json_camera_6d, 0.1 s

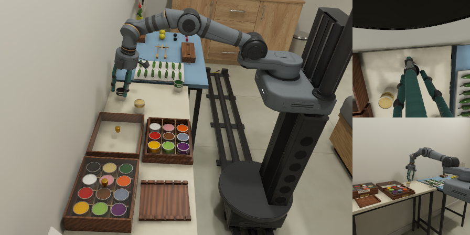R -257 -129 1400, -25 77 59, -61 -60 52, 57. Base. Camera 802, 7 -80 -60
{"arm": {"position": [-0.257, -0.129, 1.400], "rotation": [-0.752, 0.225, -0.619, -0.608, -0.599, 0.521], "gripper": 0.057}, "base": [0.000, 0.000, 0.000]}

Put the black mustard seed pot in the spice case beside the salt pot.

{"arm": {"position": [-0.257, -0.129, 1.400], "rotation": [-0.752, 0.225, -0.619, -0.608, -0.599, 0.521], "gripper": 0.041}, "base": [0.000, 0.000, 0.000]}
